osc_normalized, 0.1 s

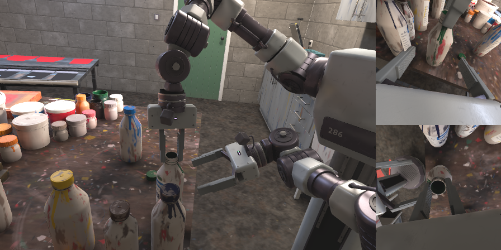R 492 -281 157, 10 19 -98, 88 -48 0, 31. L 429 -240 113, 77 -51 -39, -56 -83 0, 104. Camera 792 103 497, -60 -67 -44, -77 64 7

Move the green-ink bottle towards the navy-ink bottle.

[0.000, 0.000, 0.000, 0.000, 0.000, 0.000, -0.02, 0.000, 0.000, 0.000, 0.000, 0.000, 0.000, -0.99]
